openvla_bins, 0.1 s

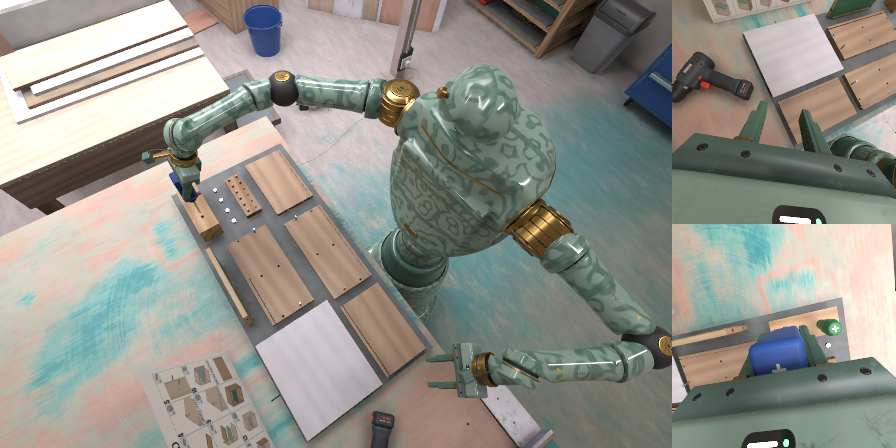R -447 -101 1066, -33 59 74, -56 -75 35, 42. L 234 357 880, -67 31 68, 3 -90 44, 45. Base. Camera 1183, 4 -45 -89

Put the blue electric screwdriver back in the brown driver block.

128 130 131 128 128 128 73 128 128 128 128 128 128 103 128 128 128
